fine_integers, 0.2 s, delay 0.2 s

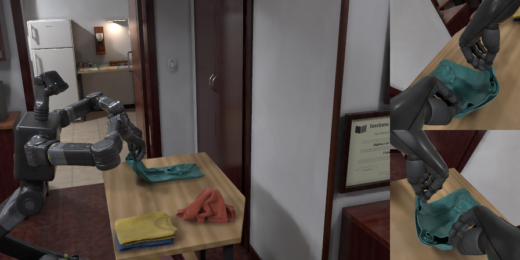R 459 -43 137, -10 10 -99, 92 39 -5, 0, tips 16 46 124, 21 58 125, 5 56 125, -12 52 122, -28 54 109. L 461 79 137, -11 -9 -99, -89 46 5, 0, tips 13 -48 122, 22 -53 126, 3 -55 124, -13 -47 122, -27 -50 109. Base. Camera 331 -1899 834, 21 93 -30, 97 -23 -3
45903,-4338,13733,-16654,-24964,-475,0,1586,4559,12370,2071,5765,12479,531,5565,12517,-1243,5224,12201,-2773,5383,10937,46130,7851,13670,15599,-25635,380,0,1326,-4792,12247,2151,-5253,12631,326,-5453,12418,-1256,-4747,12164,-2719,-4977,10938,0,0,0

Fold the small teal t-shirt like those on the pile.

49613,-4530,16482,-16646,-24666,-117,0,2045,8127,10195,1978,3875,11671,514,4396,11975,-1242,5230,12200,-2766,5390,10936,49927,7654,16413,15481,-25403,44,0,2026,-8192,10247,1865,-2778,11420,452,-4654,12016,-1255,-4735,12162,-2712,-4973,10939,10,-5,1
